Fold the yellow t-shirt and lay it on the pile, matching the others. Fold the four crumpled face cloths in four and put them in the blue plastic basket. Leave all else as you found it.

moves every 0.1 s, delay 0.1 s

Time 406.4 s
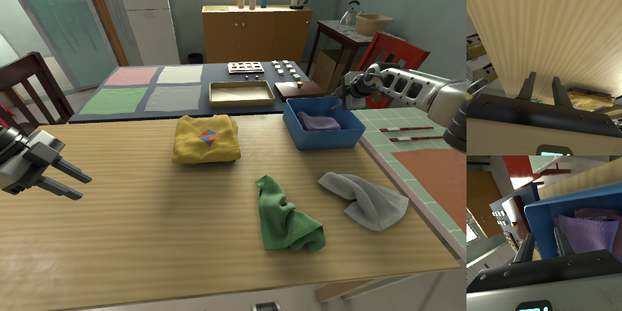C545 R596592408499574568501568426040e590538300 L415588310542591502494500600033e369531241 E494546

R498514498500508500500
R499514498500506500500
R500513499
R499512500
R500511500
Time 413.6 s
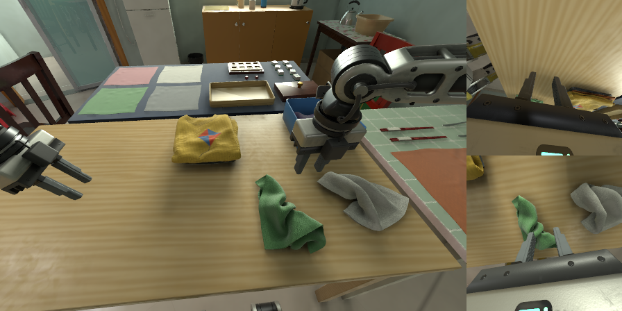C545 R540581315499600507599500515037e608516285 L415587310542591502494500600033e369531241 E494546

R480509474497482499503
R480509475498483499500e485497513
R481509477498483500500
R483509478498484500500
R485510480498486499500
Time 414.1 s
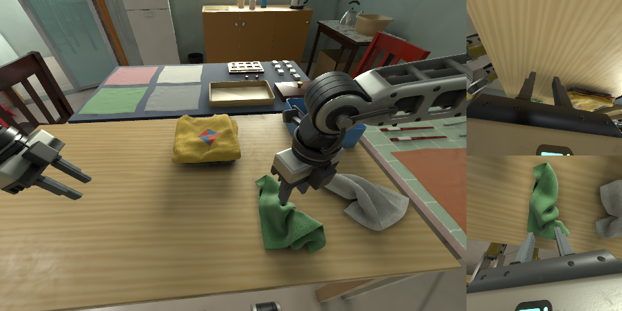C545 R529586302499600502588500547040e601516292 L415587310542591502494500600033e369531241 E494546

R487510483499488499500
R489511486499490499500
R492513487499491499500
R493515489500492499500
R493518490501492499500
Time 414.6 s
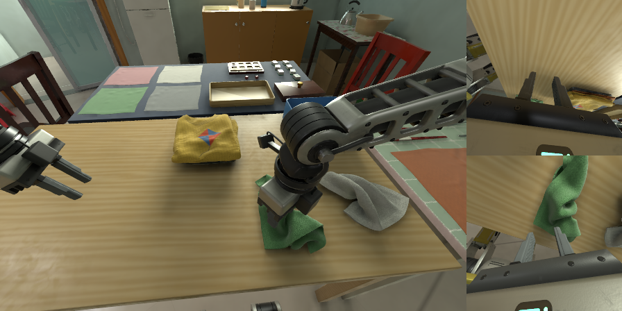C545 R523592294501600500577499564040e593518298 L415587310542591502494500600033e369531241 E494546

R493520491502493499500
R494520492502494498500
R495519493502495498500e484508509
R497516495502496499500e487506506
R498512496501497500500
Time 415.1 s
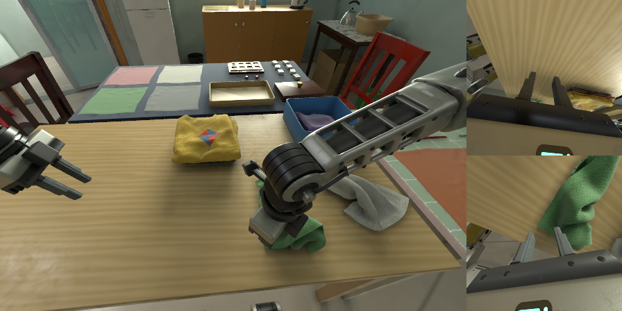C545 R520603289504600504569495573040e584523304 L415587310542591503494500600033e369531241 E494546

R499506498
hold
hold
R501503500
R501507500500500499500
R500511501
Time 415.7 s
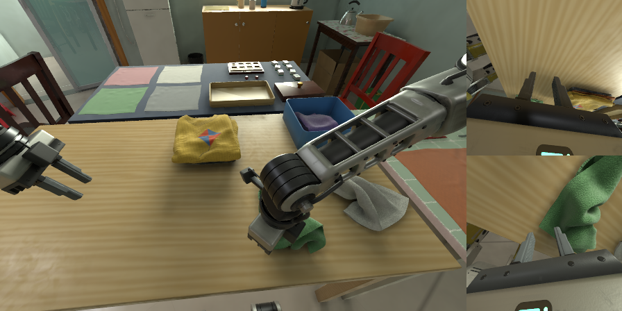C545 R519605289504600504567494574040e582525305 L415588310542591502494500600033e369531241 E494546

R500513501
R501514500
R501515500501500500500
R500514500
R500513500
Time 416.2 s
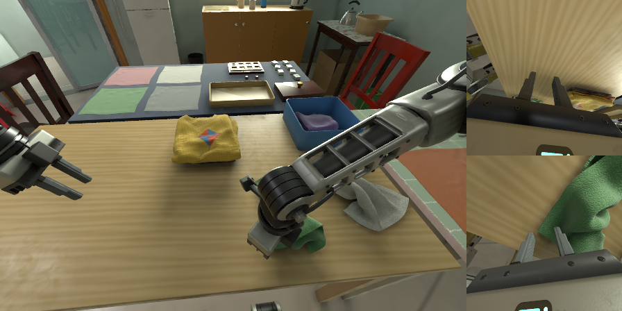C545 R520613289505600505567493574040e581530305 L415587310542591502494500600033e369531241 E494546

R500510501
R500507500
R500504500
hold
hold
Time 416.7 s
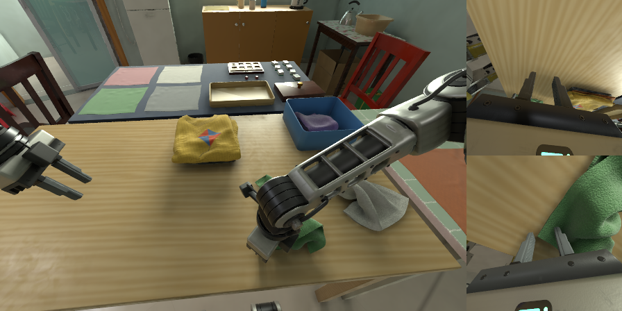C545 R520617289505600505567493574040e580533306 L415587311542591503494500600033e369531241 E494546

R501502501500500500492
R502502503500500500486
R503502503
R503502503500500500490
R504502504500500500490
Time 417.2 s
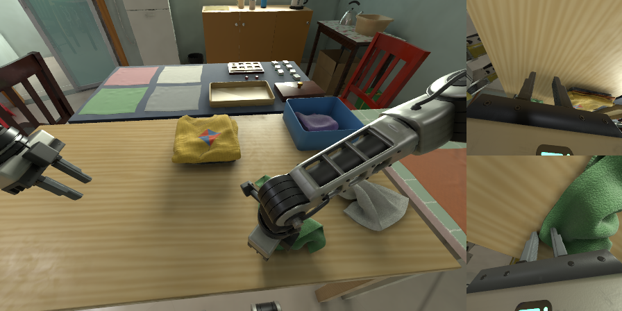C545 R520617290505600506567493574016e581533305 L415588311542591503494500600033e369531241 E494546

R503502503499500500495
R504502504
R504502504500500500495
R504502504500500500495
R503503503
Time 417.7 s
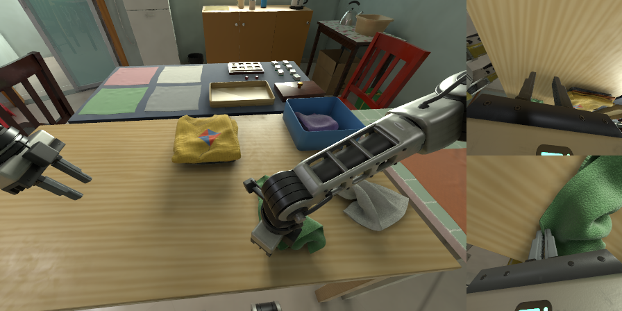C545 R522617291504600505567493574005e583532304 L415588311542591503494500600033e369531241 E494546

hold
hold
R502502501500501500490
hold
hold
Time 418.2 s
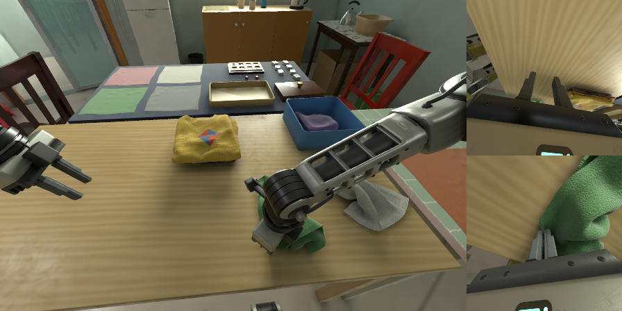C545 R522617292504600505567493574004e584532304 L415588311542591503494500600033e369531241 E494546

R501503500500500499500
hold
hold
R501496501499500500500e501494500
R501489502498500501500e504490499
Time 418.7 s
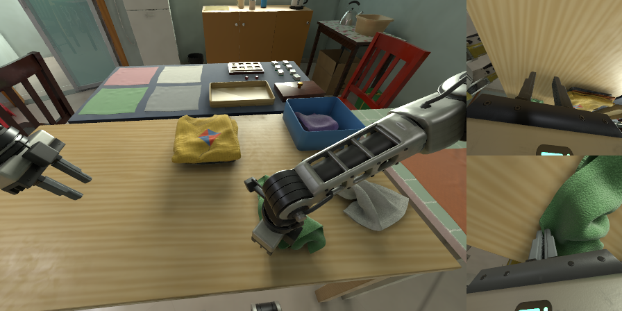C545 R522617292505600505567493574004e584532304 L415587311542591503494500600033e369531241 E494546

R500482503498501501500e507486497
R500476504498502502500
R500472505
R500469505498502501500
R499468505498502501500
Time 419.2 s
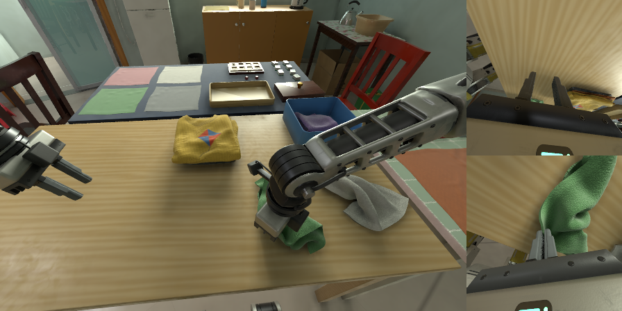C545 R523603294502600502569497572004e588523301 L415588310542591503494500600033e369531241 E494546

R500467506498502502500
R500468506499503502500
R499469506499503501500
R498470506499503500500e504481494
R499470507500504500500
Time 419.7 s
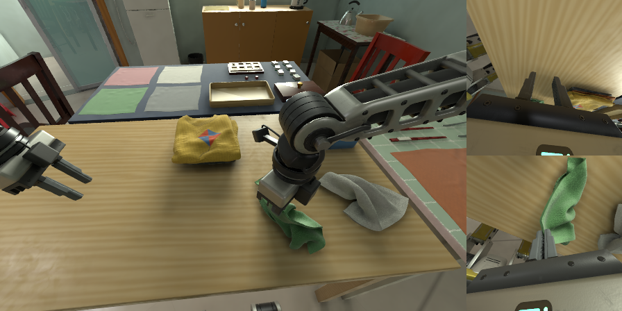C545 R522587297500600500572500569004e592516298 L415588310542591502494500600033e369531241 E494546

R499470507501505500500
R499469508501506500500
R498468509500506500500
R497468509500506500500
R496468508501507500500 L502500500500500498500
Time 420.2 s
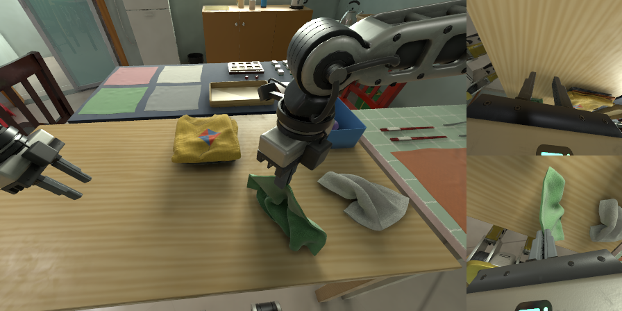C545 R522569301500600501579500562004e593507295 L415587310542591502494500600033e369531241 E494546

R496469509501508500500 L504500500500500497500
R497469509501508500500 L506499499500500496500
R497470509501508500500 L508498499501500495500
R496472508501508500500e494484496 L509498500501499494500
R495474508501508500500 L509498500500499493500
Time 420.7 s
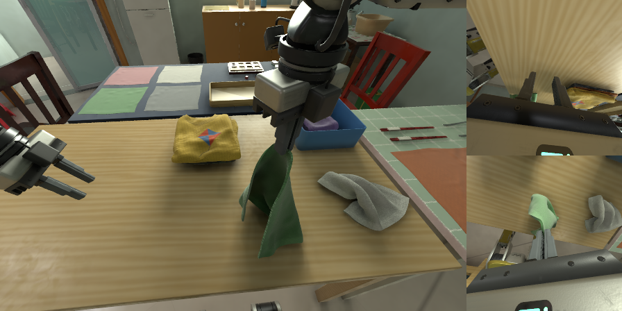C545 R520553306500600503587499550004e591500293 L418587310548588503494500600033e369531241 E494546

R495475508501507500500 L510498500500500492500
R495477507500507500500 L511498500501500491500
R494479507500508500500 L512498499501500491500
R492480506500508501500 L513498499501500491500
R490481506500508500500 L514498500501500490500
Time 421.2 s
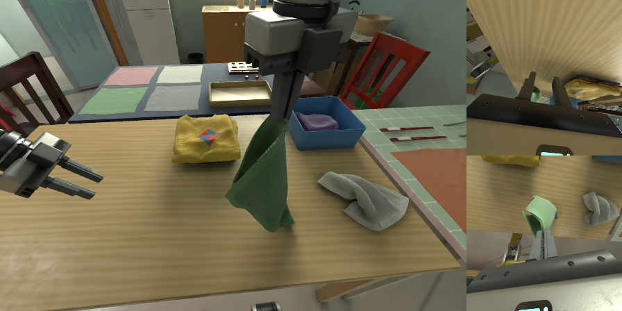C545 R517540310500600503593499537004e587494292 L424586310561579504494500600033e369532240 E494546

R489481506500508500500 L514497500501500489500
R487481506500508500500 L514497499501500489500
R486482506500508501500 L514497499501500490500
R486485505501507500500 L514497500501500490500
R486488504500506500500 L515498499501500489500
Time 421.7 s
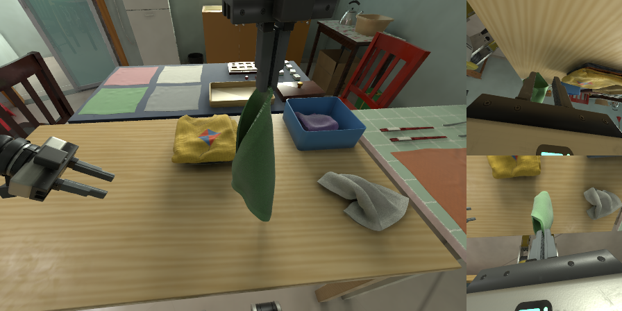C545 R510530313500600503597500523003e579488292 L432584310575565505494500600033e369534239 E494546

R487491503500506500500 L514498499501500489500
R489495503500506500500 L514497499501500490500
R491499502500505500500 L513497500501500490500
R492501501500504501500 L513497500501500490500
R493503501500503501500 L512498500501500491500
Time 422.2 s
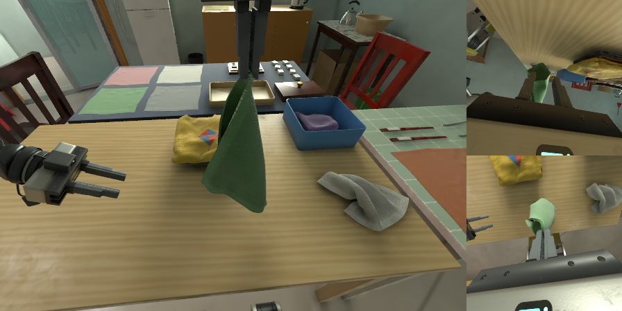C545 R504527315500600503599499513003e572485293 L440583309587549506494500600033e369536240 E494546

R493504501500503500500 L512498499500500492500
R492505501500503500500 L510498500500500493500
R493506501501503500500 L509498500501500493500
R495506501501503500500 L508499500501500494500
R495506500500502500500 L507499499500500495500
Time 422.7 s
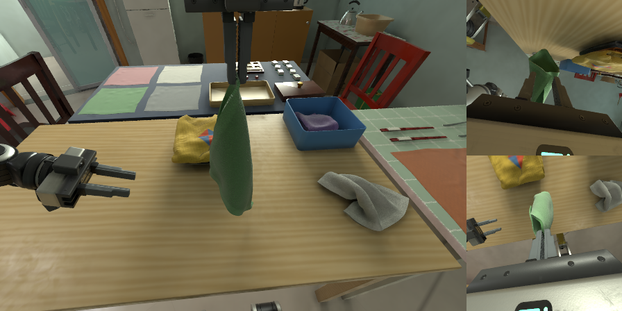C545 R500529316500600504600500508003e569485294 L446582309593536506493500600033e370538242 E494546

R496506500e497499500 L505499500500500496500
R498504500500501500500 L504499500500500497500
R499502500
hold
hold
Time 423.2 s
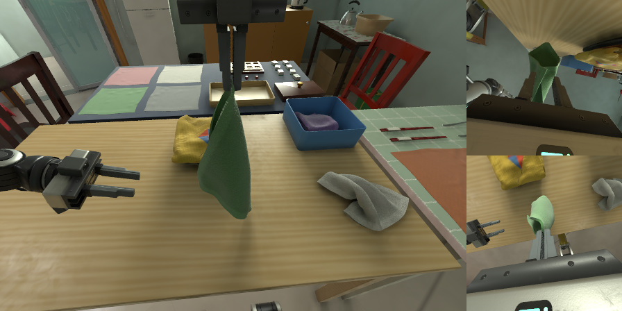C545 R499531316500600504600500506003e568485294 L448581309595531506493500600033e370540243 E494546

hold
hold
hold
hold
hold
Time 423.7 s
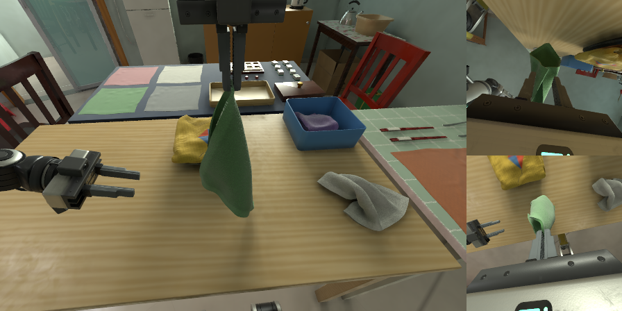C545 R499531316500600504600500506003e568485294 L448581309595531506493500600033e370540243 E494546

hold
hold
hold
hold
hold
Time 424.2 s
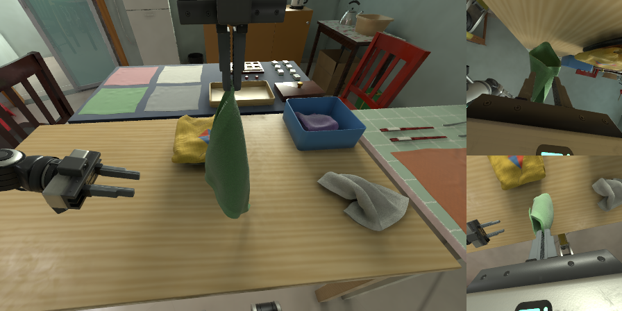C545 R499531316500600504600500506003e568485294 L448581309595531506493500600033e370540243 E494546

hold
hold
hold
hold
hold
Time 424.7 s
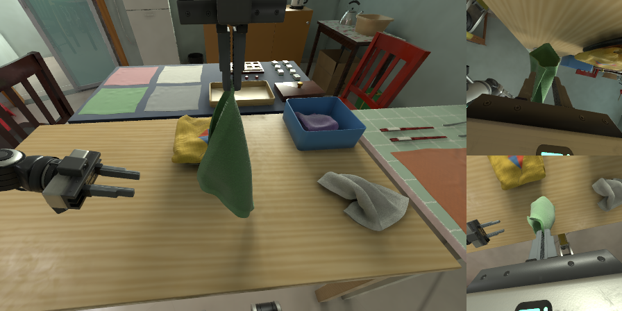C545 R499531316500600504600500506003e568485294 L448581309595531506493500600033e370540243 E494546

hold
hold
hold
hold
hold
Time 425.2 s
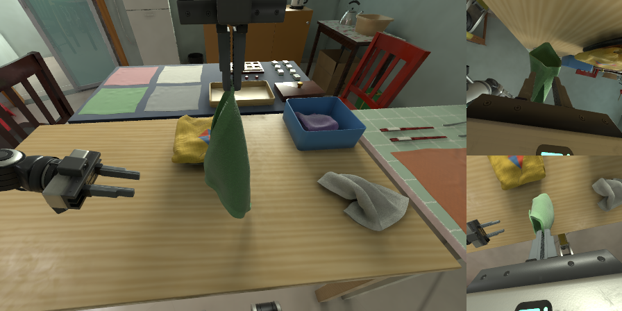C545 R499531316500600504600500506003e568485294 L448581309595531506493500600033e370540243 E494546

hold
hold
hold
hold
hold
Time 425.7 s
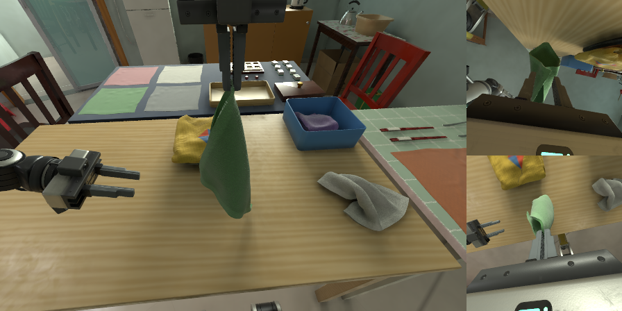C545 R499531316500600504600500506003e568485294 L448581309595531506493500600033e370540243 E494546

hold
hold
hold
hold
hold
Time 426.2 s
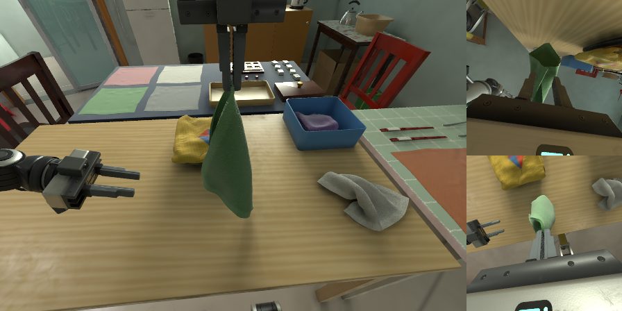C545 R499531316500600504600500506003e568485294 L448581309595531506493500600033e370540243 E494546

hold
hold
hold
hold
hold
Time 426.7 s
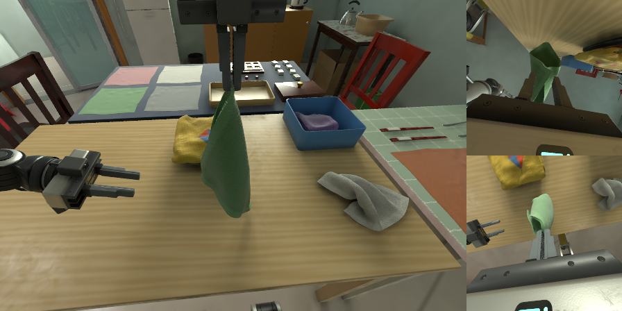C545 R499531316500600504600500506003e568485294 L448581309595531506493500600033e370540243 E494546

hold
hold
hold
hold
hold
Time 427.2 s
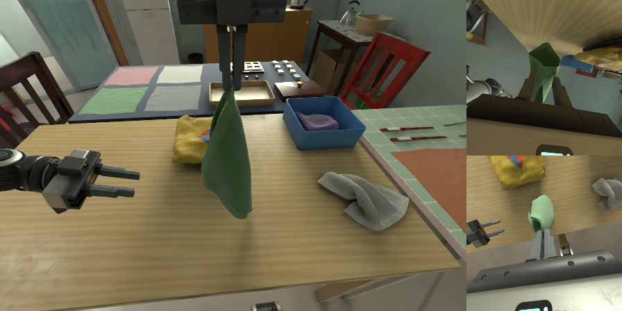C545 R499531316500600504600500506003e568485294 L448581309595531506493500600033e370540243 E494546

hold
hold
hold
hold
hold
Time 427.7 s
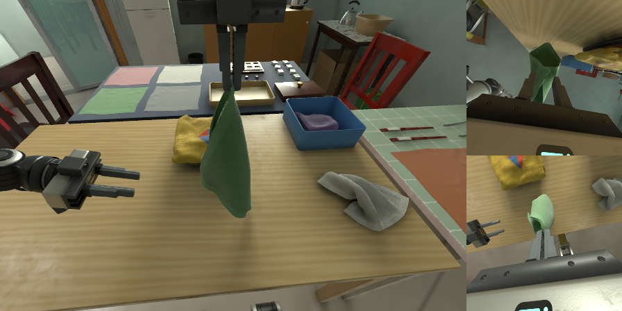C545 R499531316500600504600500506003e568485294 L448581309595531506493500600033e370540243 E494546

hold
hold
hold
R500500501500497500500
R500500501500493500500
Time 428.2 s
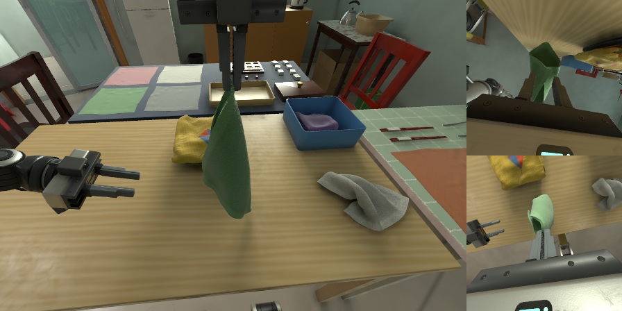C545 R499531316500600504600500507003e568485294 L448581309595531506493500600033e370540243 E494546

R500500502500491500500
R499500502500489500500
R499500502500487499500
R499500503500485499500
R499500503500484499500
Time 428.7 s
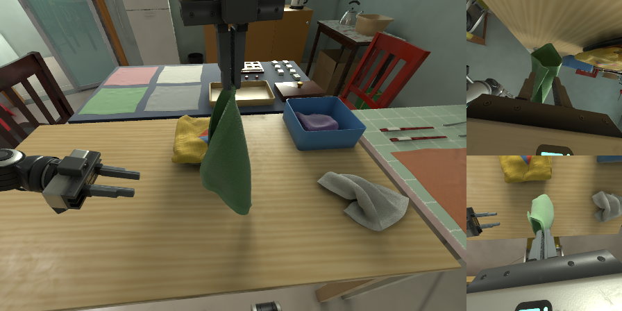C545 R498531317500600504596499527003e567487296 L448581309595531506493500600033e370540242 E494546

R499501503500483499500
R499501503500482500500
R499501503500482500500
R500501503500483499500
R499501503500483499500
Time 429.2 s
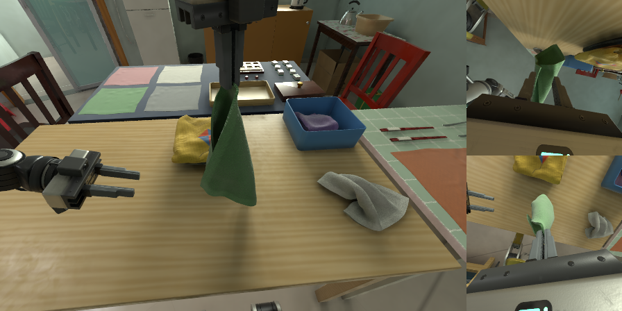C545 R498532318500600503582498557003e567490298 L448581309595531506493500600033e370540242 E494546

R499501503500482499500
R499501503500482499500
R499501503500483500500
R499501503500483500500
R499501503500484500500
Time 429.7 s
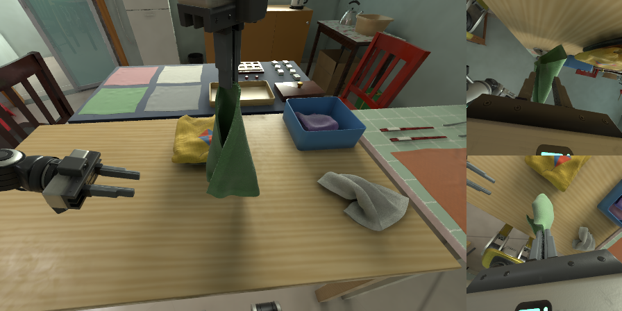C545 R497532320500600503560498580003e566492300 L448581309595531506493500600033e370540243 E494546

R499501502500485499500
R500501502500486499500
R500502502500487500500e500500500
R500502502500490500500
R500501502501492500500
